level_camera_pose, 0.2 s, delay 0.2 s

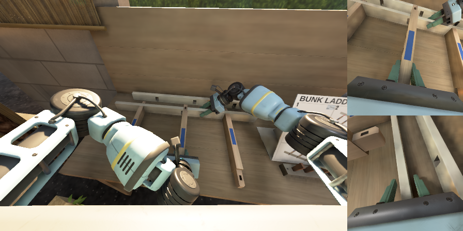R 167 490 473, -67 74 7, 12 1 99, 46. L 30 436 197, 9 68 73, 99 1 -13, 26. Base. Head 0 48. Camera 532, 0 74 67, 100 0 0
R542623368433574507512501599046 L507609299509568573599501487026 B500500500 E500500

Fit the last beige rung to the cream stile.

R541623368433574508512500599000 L505621300508570571599501488000
